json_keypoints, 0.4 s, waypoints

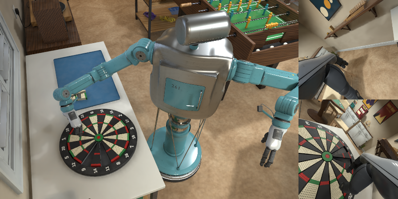R 425 -488 99, 9 -7 -99, 59 80 0, 21, tips 15 21 124, 15 72 125, 7 43 70. L 353 399 271, 0 0 -100, -100 0 0, 96, tips 15 12 123, 21 -106 124, 4 -106 125. Base. Camera 984 62 1149, -64 -18 -74, -31 95 3
{"right": {"points": [414.1, -480.2, 218.5, 412.7, -505.0, 99.3, 437.4, -471.6, 99.3], "thumb": [14.8, 21.2, 124.0], "index": [15.2, 72.1, 125.0], "middle": [6.5, 43.3, 70.4]}, "left": {"points": [352.8, 399.4, 391.1, 294.8, 399.3, 271.0, 410.8, 399.3, 271.1], "thumb": [15.1, 12.0, 123.1], "index": [21.2, -105.7, 124.2], "middle": [4.1, -106.2, 125.3]}, "base": [0.0, 0.0, 0.000]}

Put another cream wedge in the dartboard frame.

{"right": {"points": [291.2, -562.6, 245.6, 281.5, -582.3, 125.7, 310.2, -551.7, 125.7], "thumb": [15.0, 21.0, 124.0], "index": [15.3, 71.4, 125.0], "middle": [6.5, 43.5, 73.3]}, "left": {"points": [352.9, 399.2, 391.1, 294.8, 399.3, 271.1, 410.8, 399.2, 271.1]}}
